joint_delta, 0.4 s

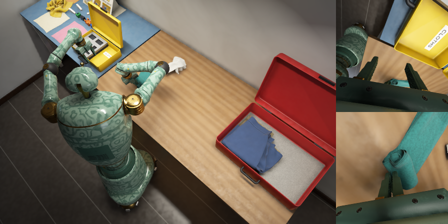R joints 103 38 -100 118 -147 118 18, 478 -196 20, 11 -28 -95, 36 -88 30, 5. L joints 110 15 -79 53 145 -125 -41, 635 103 170, -15 -22 -96, 82 -57 0, 66. Torso joints 191. Base. Camera -707 -497 1533, 52 5 -86, -6 -99 -9

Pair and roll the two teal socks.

R495572561523587439405495 L500500500499500500500500 B500500500
